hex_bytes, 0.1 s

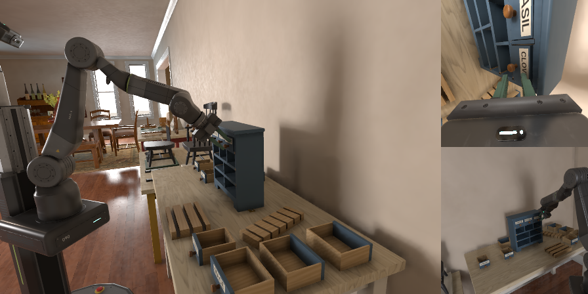R 8 189 923, 67 71 23, 67 -71 23, 28. Base. Camera 1252, -1 21 98, 100 4 0

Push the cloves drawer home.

801810810800800800BFC800800800
